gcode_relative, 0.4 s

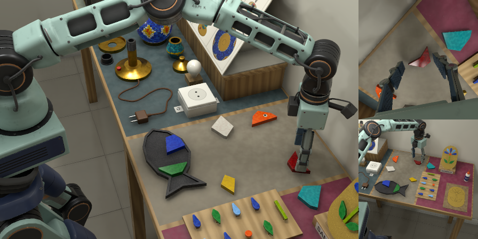R 594 -357 44, 1 0 -100, -63 -78 0, 76. Camera -96 -925 959, 37 62 -69, 86 -52 0

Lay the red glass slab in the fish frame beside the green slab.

G91 G1 X0.3 Y0.4 Z-13.2
